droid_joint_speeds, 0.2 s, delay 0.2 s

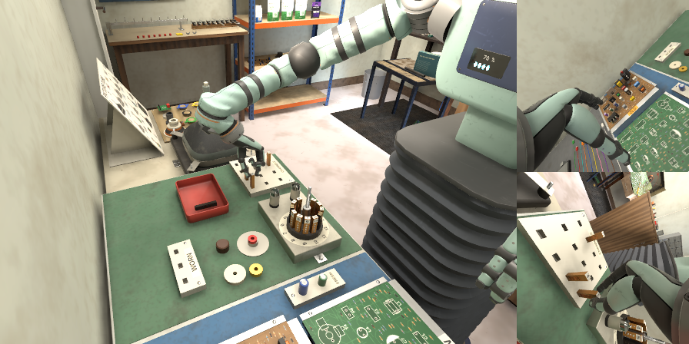R joints 43 44 -43 59 136 -133 -125, 432 -312 64, 8 38 -92, -100 1 -9, 6, tips 13 25 105, 13 52 106, 6 37 62. L joints 54 83 -44 139 88 -95 100, 397 244 317, 0 0 -100, -100 0 0, 81, tips 13 10 103, 18 -89 104, 3 -90 105. Torso joints 328. Base. Camera 715 301 562, -36 -72 -59, -90 43 2

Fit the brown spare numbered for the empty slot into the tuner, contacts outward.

[0.00, 0.00, 0.00, 0.00, 0.00, 0.00, 0.00, 1.00, 0.000, 0.005, -0.002, 0.002, -0.009, -0.002, 0.000, 0.000, 0.000, 0.00, 0.00, 0.00, 0.00, 0.00, 0.00, 0.00, 0.00, 0.000, 0.000, 0.000, 0.000, 0.000, 0.000, 0.000, 0.000, 0.000, 0.000, 0.000, 0.000, 0.00]
